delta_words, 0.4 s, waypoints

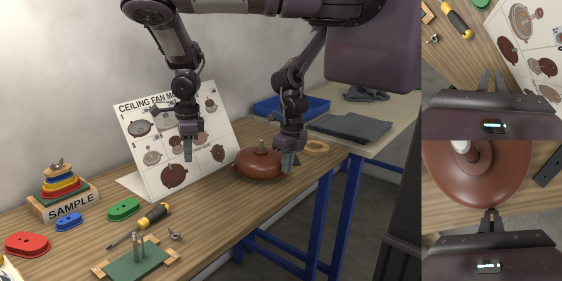R 244 524 962, 0 100 0, 78 0 62, 8. L -62 446 888, 0 100 1, -16 -1 99, 13. Base. Camera 577, 0 41 91, 100 -1 0

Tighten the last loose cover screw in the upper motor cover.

R left 1 near 1 cw 17 open 15 L left 1 up 1 B500500500
